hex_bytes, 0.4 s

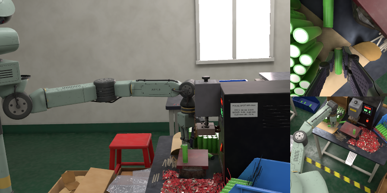R 155 504 1331, -2 100 1, -85 -2 -52, 17. Camera 529, -1 21 98, 100 6 0

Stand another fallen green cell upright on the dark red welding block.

7E38547477E28EB811FFE
